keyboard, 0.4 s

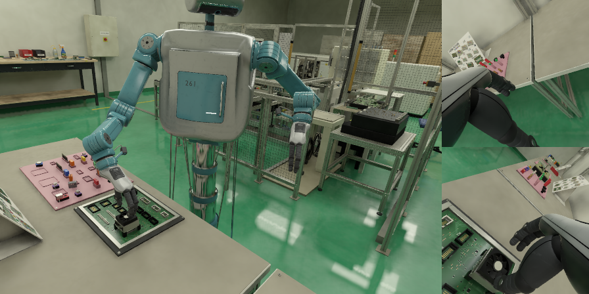R -276 529 737, 2 100 0, 74 -1 -67, 57, tips 16 11 125, 24 82 125, 6 83 125. L 274 392 863, 0 100 0, 20 0 98, 96, tips 15 12 123, 21 -106 124, 4 -106 125. Base. Camera 622, 2 38 93, 100 -6 0

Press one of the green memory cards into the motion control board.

R> a18 f1 w16 e3 x14 thumb -1 9 0 index 0 -9 0 middle 0 -9 0
